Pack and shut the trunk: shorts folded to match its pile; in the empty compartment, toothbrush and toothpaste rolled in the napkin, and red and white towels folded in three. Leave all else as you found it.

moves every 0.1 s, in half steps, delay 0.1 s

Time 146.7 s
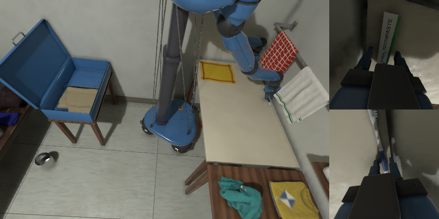C554 R733730458534594498594466496030e641644441 L714727550500600500499500400062e636650540

R502506499 L507510501
hold
hold
hold
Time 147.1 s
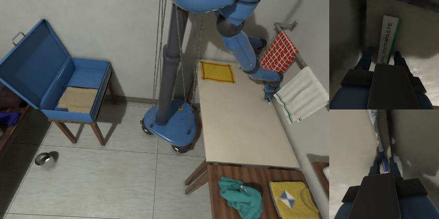C554 R733730458534594498594466496030e642643441 L714729550500600500499500400062e638649540

R502504499
hold
L502500499
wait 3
R502504499502500499494 L503500501500500500494
R504506498
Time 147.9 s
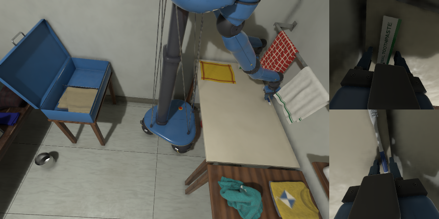C554 R733730458534594499594466496030e642643441 L714729550500600500499500400062e638649540

R504506498499500498494
R504506500499500498494
L500502500500500500494
R502502499499500498494
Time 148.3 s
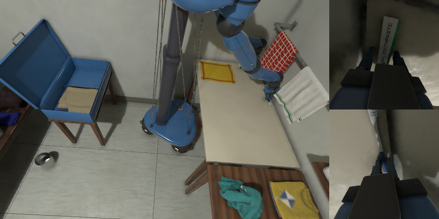C554 R733731458534594499594466496019e643642441 L715728550501600500499500400056e638649540

L500500500500500500494
R500502500500500500495
L500500500500500500494
R497504499500500500496
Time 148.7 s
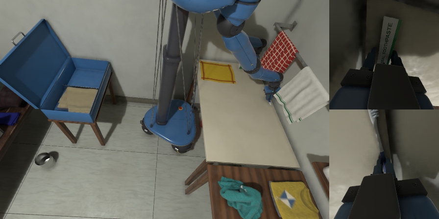C554 R733730458535594498594465496012e643642441 L715729550501600500499500400039e638649540

L502500499500500500494
hold
L500500500500500500494
hold
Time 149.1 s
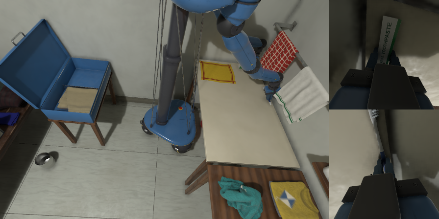C554 R733730458535594498594465497011e642642441 L715729550501600500499500400034e638649540

R497504499501500502500
hold
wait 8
R485492501 L493478495
R470478502 L483460493
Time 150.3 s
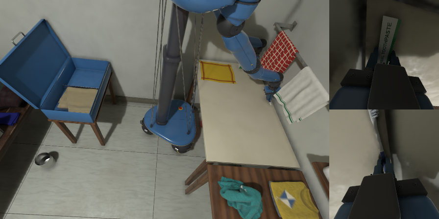C554 R733730458535594499594465496011e642642441 L715729550501600500499500400034e638649540

R451474504500500500497 L470462490500506500500
R445474507 L462474490500510500500
R464486504 L475488495
R490496503500500500497 L493498499501502502500
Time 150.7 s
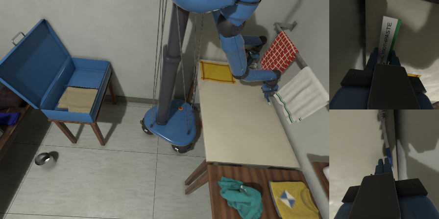C554 R723725459535594499594465496005e627655439 L708721548501600500495500400034e628656539

hold
R502502499
hold
hold
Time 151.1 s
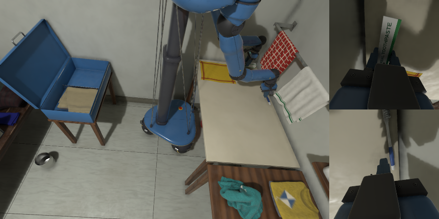C554 R724725459535594498594465496000e627655439 L708722548500600500494500400034e629656539

hold
hold
hold
R504500500499500498500
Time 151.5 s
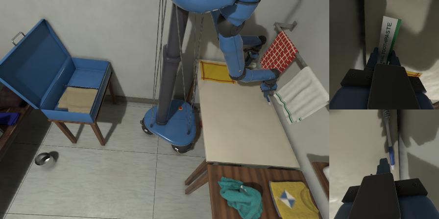C554 R723725459535594499594465496000e627655439 L708721548500600500494500400034e629656539

R516498501500500491500
R528496502500500482500
R534496501500500478500
R534498501499498480500
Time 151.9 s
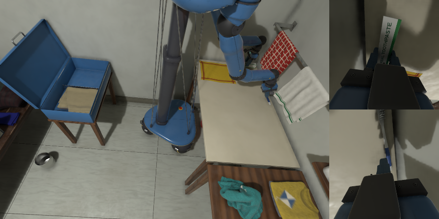C554 R728725459543590498590457497000e627655439 L708721548500600500494500400034e629656539

R528502502500500487500
R521506501
R518508500
R517510498
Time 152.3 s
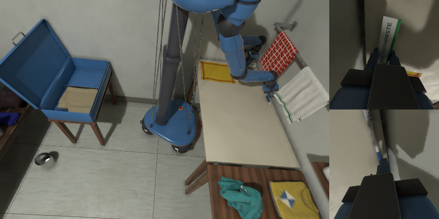C554 R734726460550586498586450497000e631652440 L708721548500600500494500400034e629656539

R511508499
R502508499
R497510499
R498510501
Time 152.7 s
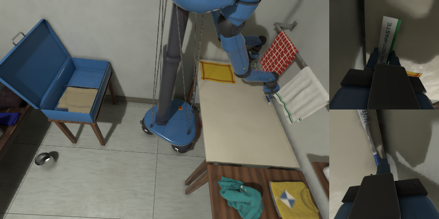C554 R735728459550586498586450497000e633650440 L708721548500600500494500400034e629656539

hold
hold
hold
hold
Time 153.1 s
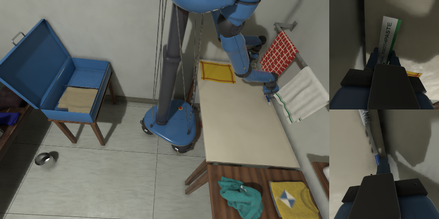C554 R735729459550586498586449497000e634650440 L708721548500600500494500400034e629656539

R491502500 L484496490500514500500
R485502501 L469492482500526500500
R480502501 L461492479500530500500
R479502499 L463492480500530500500
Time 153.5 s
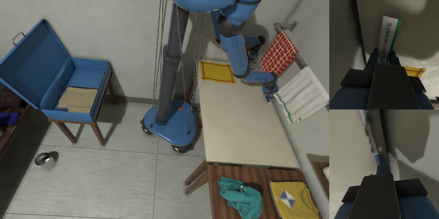C554 R733729460551586498586449497000e630653440 L703720545500600500478500402034e623659537

R481504498 L465492479500530500500
R484506499 L465492479500530500500
R484504499 L465494479499530503500
R487498500 L465492479499530503500
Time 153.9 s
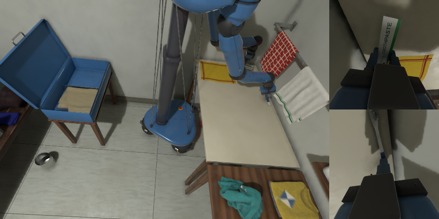C554 R729729460550586498586450497000e626655439 L695719540500600500456500410034e615663535

R485498501 L464492478500530500500
R485498501 L462492478500530500500
R482498500 L459496485500530500500
R483498502 L456500488500530500500
